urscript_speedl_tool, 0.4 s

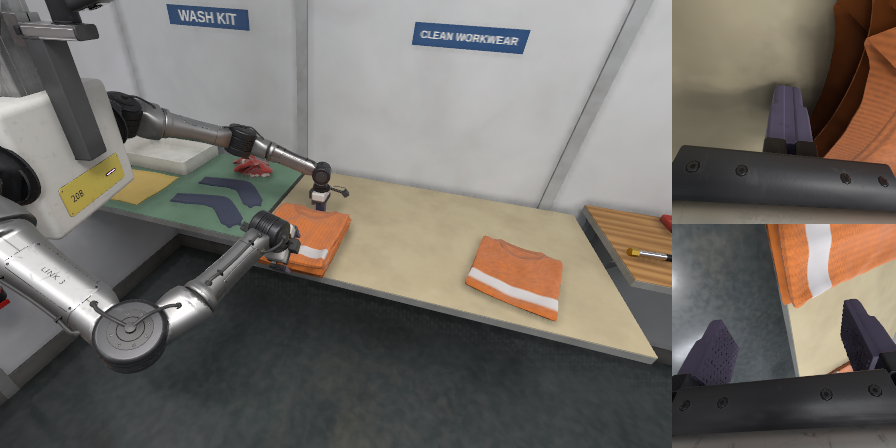R -105 583 702, 15 82 55, 20 -57 79, 94. L -27 736 1165, 0 100 -1, -28 -1 -96, 0. Base. Camera 1555, 3 57 82, 100 -5 0

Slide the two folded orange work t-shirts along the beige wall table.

speedl(in_tool([0.000, 0.000, 0.000, 0.00, 0.00, 0.00]), a=5) # right
rq_move(0) # right
speedl(in_tool([0.000, 0.000, 0.000, 0.00, 0.00, 0.00]), a=5) # left
rq_move(255) # left
set_base([-0.009, -0.036, 0.000])
